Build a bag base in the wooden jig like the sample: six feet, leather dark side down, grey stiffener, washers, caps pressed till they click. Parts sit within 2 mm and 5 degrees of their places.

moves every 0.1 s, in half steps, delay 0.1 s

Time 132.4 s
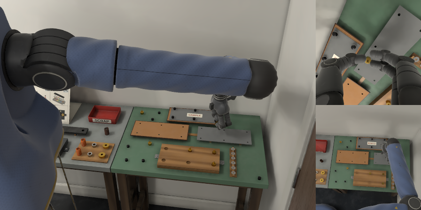C535 R564759574508598519535515408008t500483658i515512659m485515661e564625460

R436498408500516502500
R436498408498516502500
R436496408498518502500
R436498410500518502500
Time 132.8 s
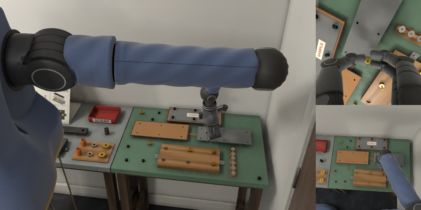C535 R551759555510598518523516404008t500483658i515512659m485515661e566612452

R438498410500516502500
R438498410498516502500
R436498410498516500500
R436498410500516500500
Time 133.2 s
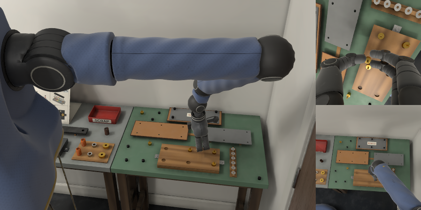C535 R538758537512598517510516402008t500483658i515512659m485515661e566602448

R446496421500516502500
R455498434498514502500
R469498457498508500500
R481498472500504500500
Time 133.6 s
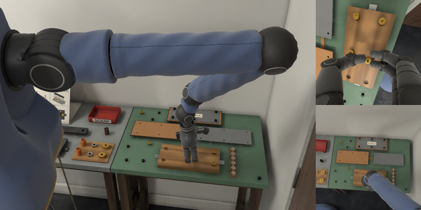C535 R527758520513598515499516401008t500483658i515512659m485515661e566596446

R491498487
hold
Rm500495497
hold
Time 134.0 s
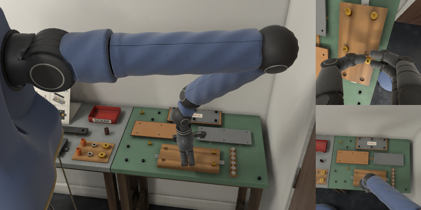C535 R525759516514598515497516401008t500483658i515512659m485515661e566595446

hold
hold
hold
hold
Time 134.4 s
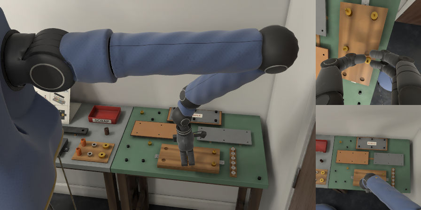C535 R525759517514598515497516401008t500483659i515512659m485515660e566595446

R502506502
R509516505
R511522507
R511522509
R507518505
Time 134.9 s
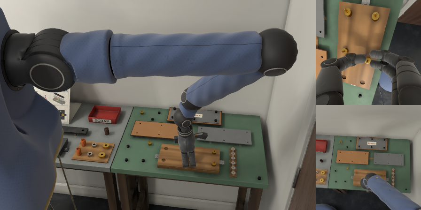C535 R526762518513598515497515401008t500483659i515512659m485515660e566598446

R498512500
R496508498
R498506498t500502499m500497498
Rt500501500m500499500
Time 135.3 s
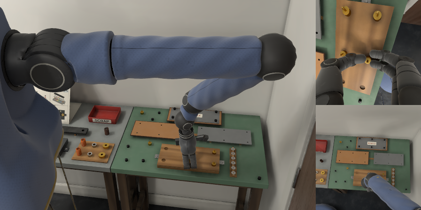C535 R527766519513598515497515401008t500483659i515512659m485515660e566601447

R498500498t500499500i500501500m500501501
Rt500497500i500502500m500502501
Rt500496500i500504500m500504500
hold
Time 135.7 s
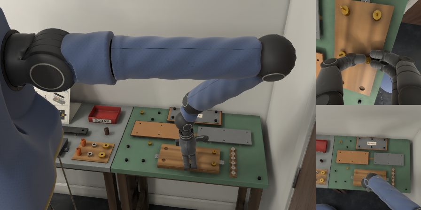C535 R527766519513598515497516401011t500481659i515513659m485516660e566602447

hold
Rm500502501
Rm500502501
hold
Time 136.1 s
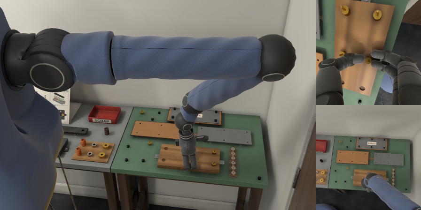C535 R527766519513598515497516401016t500479659i515516659m485518660e566602447

Rm500502501
Rm500502501
hold
hold
Rm500503501
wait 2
R498484498t500499500i500502500m500504501
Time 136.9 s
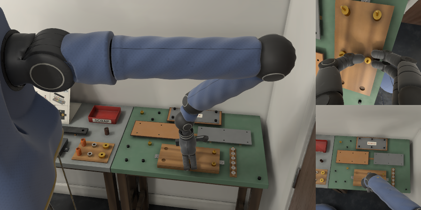C535 R527766519513598515497515401017t500479659i515516659m485519660e566602447

R498470500
R493466509500502500500i500503500m500501500
R482474522500506502500i500502501m500499500
R469484546498510502500i500502501m500498499
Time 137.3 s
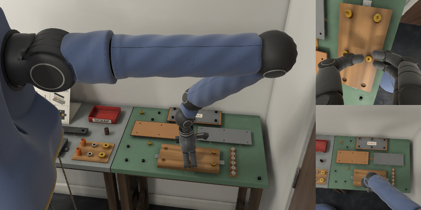C535 R527762519514598515497516401020t500478659i515518659m485523661e566599446

R459494567498512504500
R452498581498514504500
R449498588498516504500
R445496592498518504500
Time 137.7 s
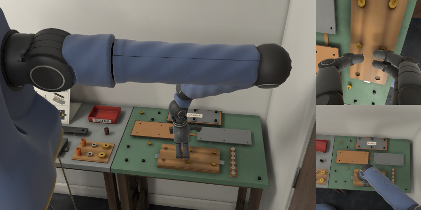C535 R520760532512598513488515402020t500478659i515520660m485521660e566612451

R443496590498518504500
R443496590498518504500e475596565
R445496590498518504500e469586574
R445496590500518504500e465580574
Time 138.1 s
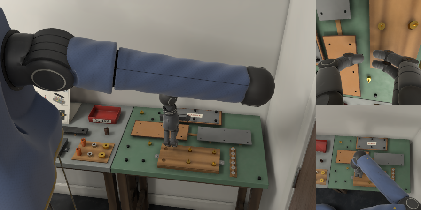C535 R509760551509599511475513404020t500478659i515520660m485521660e562634462

R445498590500516504500
R447498588500516504500
R447496588500518504500
R445496588500518504500
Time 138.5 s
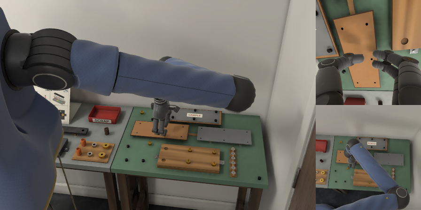C535 R496760573506599509461511409020t500478659i515520660m485521660e551653483

R445496590500516504500
R445496590502516504500
R445496588502518504500
R447496586502518504500
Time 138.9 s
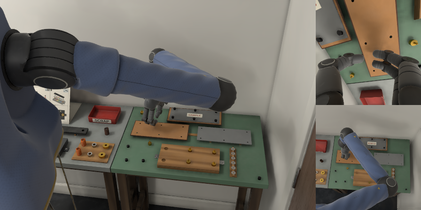C535 R486760590504600509451510413020t500478659i515520660m485521660e543661495

R448496584502516504500e454512577
R453496573502514504500e468482576
R462494562502512502500e479468567
R472496543502508502500e485472548
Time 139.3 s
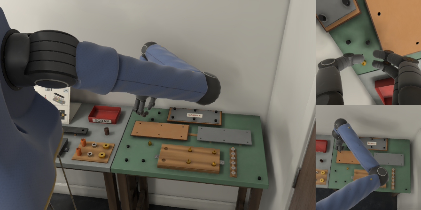C535 R476760608502600509441508420020t500478659i515520660m485521660e534664512

R483496526502506502500e491482529
R491496511e497492510
hold
hold
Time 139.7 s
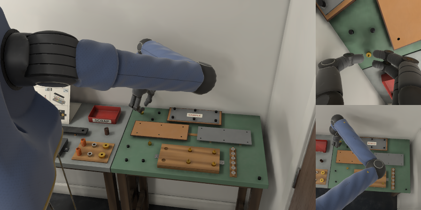C535 R472760615501600510437508423020t500478659i515520660m485521660e531659519

hold
hold
hold
R494508503e499492508
R492520505e498484516
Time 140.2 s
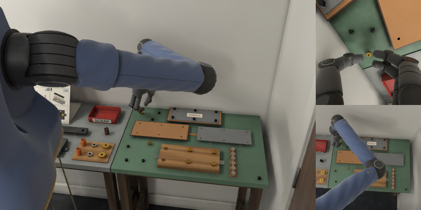C535 R472760615501599510437509423020t500478659i515520660m485521660e531659519

R494532503e498484516
R496538500e497488512
R498534498e497496506
R500522498
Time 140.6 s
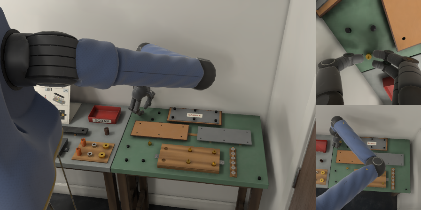C535 R471767616501600510437508423020t500478659i515520660m485521660e531656522

R500508496
hold
hold
Rt500505500i500496500m500496500
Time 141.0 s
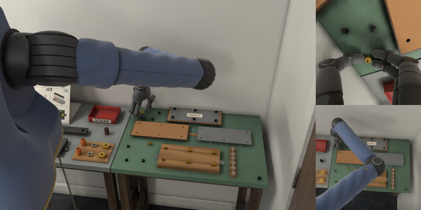C535 R471771616501599510437509423020t500478659i515520660m485521660e531656522

Rm500495500
Rt500505500i500496500m500495500
Rt500504500i500496500m500495500
Rt500503500i500496500m500496500
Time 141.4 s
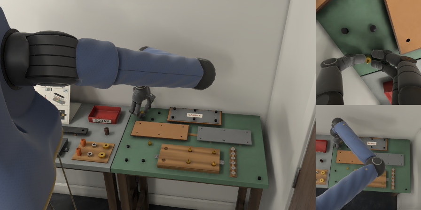C535 R471771616501599510437509423012t500482659i515516660m485517660e531656522

Rt500499499i500501500m500499499
Rt500501497i500500499m500498498
hold
Rt500503499i500498500m500497499
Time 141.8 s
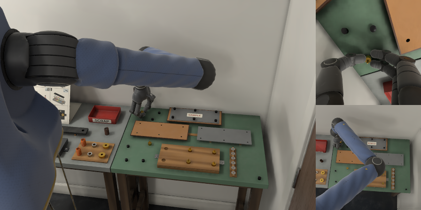C535 R471771616501599510437509423010t500482658i515515659m485516660e531656522

hold
Ri500499500
Ri500499500
hold
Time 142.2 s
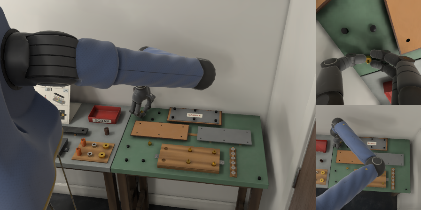C535 R471771616501599510437509423009t500483658i515513659m485516660e531656522

R498494498m500496498
R498482498
R500466496
R503452486
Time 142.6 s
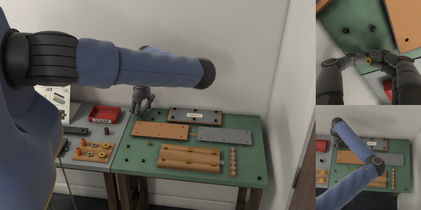C535 R471769616501599510437509423009t500483658i515512659m485516660e531656522

R505446469e525464489
R514456440500504500500e541452472
R521470415498508500500e549460451
R527486397498508500500e551474432
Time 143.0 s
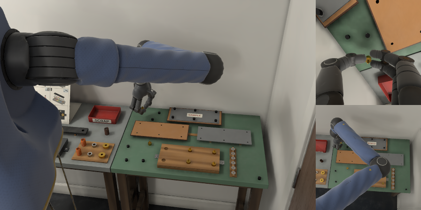C535 R474760607502599511435509424008t500483658i515512659m485516660e537649519

R527494389498508500500e550480422
R528498386498508500500e550478416
R529498388498510500500e548472417
R529498388500510500500
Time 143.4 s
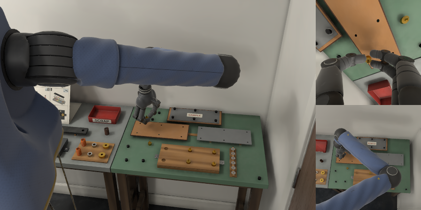C535 R480758585503599510431509428008t500483658i515512659m485516660e548643503

R528498386500508500500
R528498386498508502500
R528498386498508502500
R528498386498508500500
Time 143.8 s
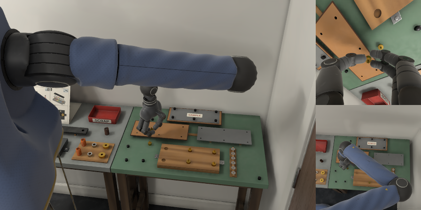C535 R486759561503599510426509433008t500483658i515512659m485516660e556636485

R529498388498508500500
R529498388500508500500
R527498391500508502500
R524496403500508502500
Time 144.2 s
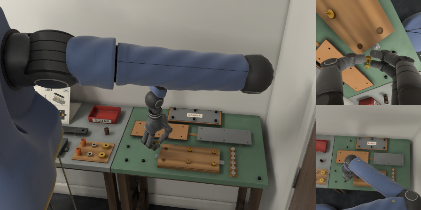C535 R493759537504599510422509438008t500483658i515512659m485516660e563626468

R520496422500506500500
R512498444498504500500
R506498465
R503498486
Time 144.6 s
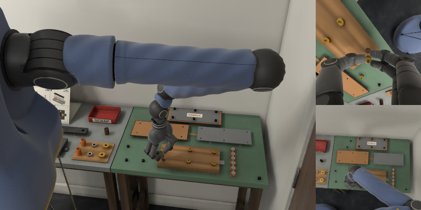C535 R496759523504599509420509441008t500483658i515512659m485516660e565616456

R499498494
hold
R498496498
Rm500495498
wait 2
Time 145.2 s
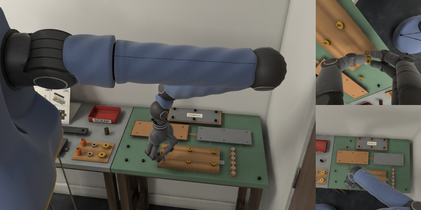C535 R497758521504600509420508441008t500483659i515512659m485516660e566614454

hold
R506508499
R512518501
R508524501
R502524500
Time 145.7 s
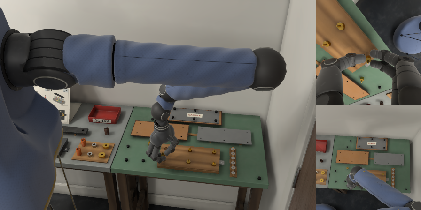C535 R499761522504600509420508441008t500483659i515512659m485516660e565615455

R500520498
R498514498
R498510498
R498506498t500502499m500496498
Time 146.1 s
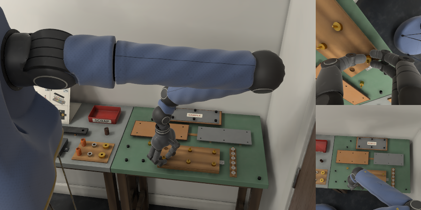C535 R499766522504600509420508441008t500483659i515512659m485516660e565617456

R498504498t500501500m500499499
Rt500499500i500501500m500501500
Rt500497500i500503500m500502500
Rt500496500i500504500m500503500
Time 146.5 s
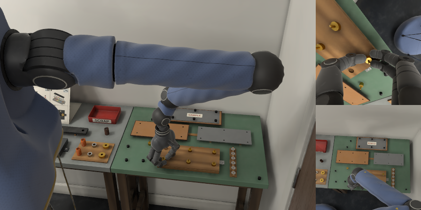C535 R499767522504600509420508441009t500483659i515512659m485516660e565618456

Rm500503500
hold
Ri500502500
Ri500502500
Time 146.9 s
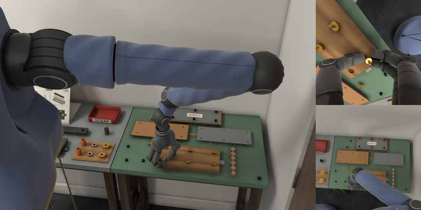C535 R499767522504600509420508441016t500479659i515516659m485520660e565618456

Ri500502501m500499500
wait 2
Ri500501501
hold
Ri500502501
hold
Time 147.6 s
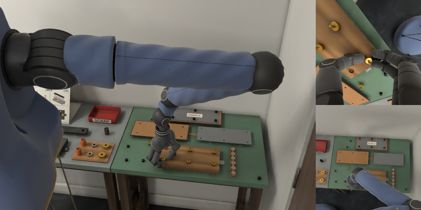C535 R499767522504600509420508441017t500479659i515518660m485519660e565618456

hold
R498496498498502500500t500499500i500504501m500502500
R498496498494502503500
R498498498492500503500i500503500
R498498498492500503500i500500499
R496496500492500503500
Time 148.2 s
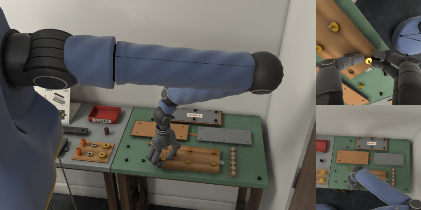C535 R499767522502600505419504441021t500478659i515522660m485521660e565619457

R496494500492500503500i500499500
hold
hold
hold
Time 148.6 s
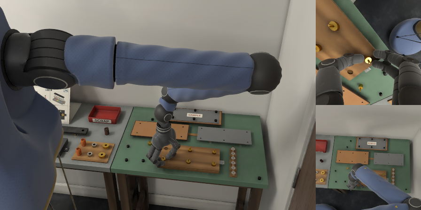C535 R499767522500600501419501441020t500478659i515521660m485521660e565620459

Rt500504500i500496500m500496500
Rt500505500i500495500m500495500
Ri500495500m500495500
Rt500504500i500495500m500495500
Rt500503500i500496500m500496500
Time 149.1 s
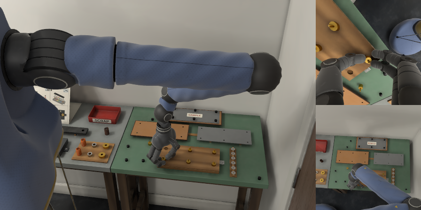C535 R499767522500600501419501441012t500482659i515517660m485516660e565620459

Rt500499499i500500499m500499499
Rt500501498i500500499m500498498
hold
Rt500503499i500498500m500497499
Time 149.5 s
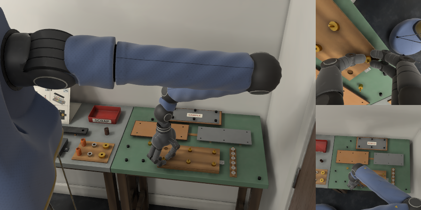C535 R499767522500600501419501441010t500482658i515514659m485515660e565620459

R500498500
R502500500
R500500500m500496499
Rt500503499
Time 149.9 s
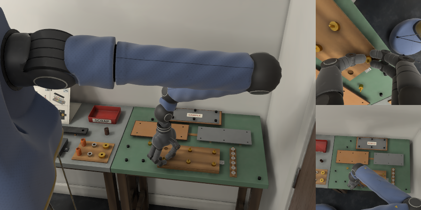C535 R499767522500600501419501441009t500483658i515512659m485516660e565620459

hold
Rt500502499m500497499
R498498496t500501500m500499500
Rt500499500i500501500m500501500
Rt500497500i500503500m500502500
Rt500496500i500504500m500504500
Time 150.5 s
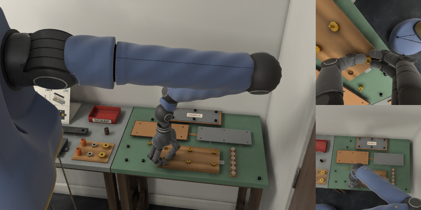C535 R499767522500600501419501441009t500483659i515512659m485516661e565620459

hold
Rt500499500i500504500
hold
Ri500502501
Ri500501501
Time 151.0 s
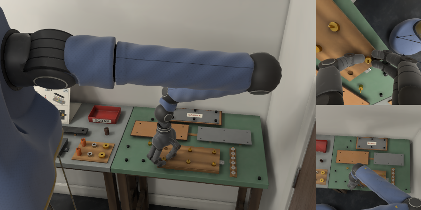C535 R499767522500600501419501441017t500479659i515518659m485520661e565620459

hold
Rm500499499
hold
R498494498t500499500i500502500m500501500
R498480498
R496466500
R491464509t500499500m500501500
R484470524500502500500
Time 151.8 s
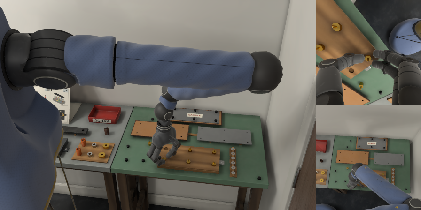C535 R499764522500600501419501441019t500479659i515520660m485520660e565618458

R473482549500504500500
R461492570500506500500
R450498584498508500500
R449498590500508500500
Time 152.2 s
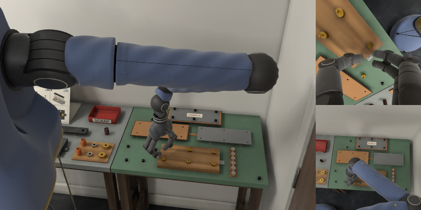C535 R494760531500600501418500443020t500478659i515520660m485521660e563624464

R452498581500508500500e475548573
R460496564500506498500
R472496543500504498500
R483496526
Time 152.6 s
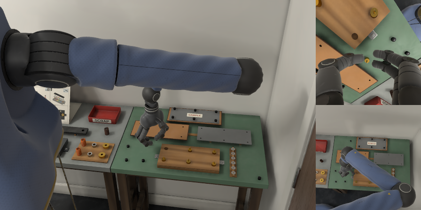C535 R485760549500600500415500448020t500478659i515520660m485521660e558635480

R491496511502502500500
hold
hold
hold
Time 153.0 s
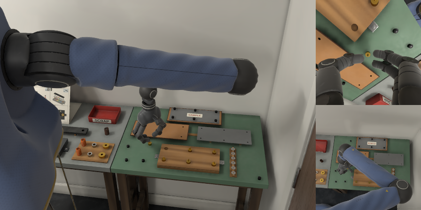C535 R483760553500600501414500449020t500478659i515520660m485521660e557637483

R498498498
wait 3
R498510500498498500500
R498522502
R498536502
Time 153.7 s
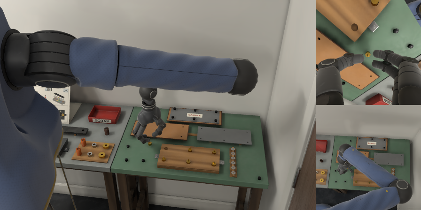C535 R483761553500600500414500448020t500478659i515520660m485521660e557638483

R496542500
R496536498
R498522498
R500508498
